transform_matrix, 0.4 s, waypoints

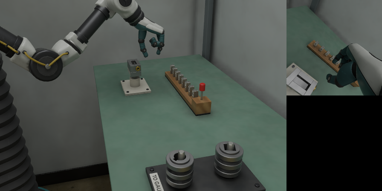R 604 -337 150, 3 -1 -100, 96 -29 3, 20, tips 15 22 124, 15 70 125, 6 43 74, -10 40 66, -21 39 60. Base. Camera -2 -1071 452, 54 71 -45, 78 -62 -4
matrix: 0.289 0.957 0.028 0.604 0.957 -0.289 -0.005 -0.337 0.003 0.028 -1.000 0.150; gripper: 0.020; thumb: 0.015 0.022 0.124; index: 0.015 0.070 0.125; middle: 0.006 0.043 0.074; ring: -0.010 0.040 0.066; little: -0.021 0.039 0.060
base: 0.000 0.000 0.000

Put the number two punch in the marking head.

matrix: 0.367 0.930 0.032 0.649 0.930 -0.367 -0.016 -0.350 -0.003 0.035 -0.999 0.122; gripper: 0.003; thumb: 0.016 0.037 0.122; index: 0.017 0.056 0.122; middle: 0.006 0.043 0.071; ring: -0.010 0.040 0.064; little: -0.021 0.040 0.057
base: 0.000 0.000 0.001
